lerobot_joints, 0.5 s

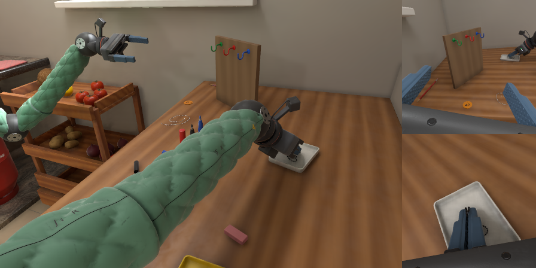R joints 63 57 -69 84 46 -42 -141, 1003 -504 25, 78 0 -63, -1 -100 0, 2. L joints 29 20 -16 114 59 -50 144, 838 84 207, 66 -74 -7, -72 -61 -33, 110. Torso joints 565. Camera 493 -884 417, 45 74 -49, 84 -54 -4
{"right_j1.pos": 63.3, "right_j2.pos": 57.0, "right_j3.pos": -68.9, "right_j4.pos": 84.1, "right_j5.pos": 46.2, "right_j6.pos": -42.2, "right_j7.pos": -140.8, "right_grip.pos": 1, "left_j1.pos": 29.3, "left_j2.pos": 20.2, "left_j3.pos": -15.8, "left_j4.pos": 114.0, "left_j5.pos": 58.5, "left_j6.pos": -49.6, "left_j7.pos": 143.9, "left_grip.pos": 100, "t1.pos": 564.9}

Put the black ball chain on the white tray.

{"right_j1.pos": 63.8, "right_j2.pos": 57.0, "right_j3.pos": -69.5, "right_j4.pos": 84.0, "right_j5.pos": 46.3, "right_j6.pos": -42.0, "right_j7.pos": -140.6, "right_grip.pos": 31, "left_j1.pos": 29.3, "left_j2.pos": 20.2, "left_j3.pos": -15.8, "left_j4.pos": 113.9, "left_j5.pos": 58.5, "left_j6.pos": -49.6, "left_j7.pos": 143.9, "left_grip.pos": 100, "t1.pos": 564.9}
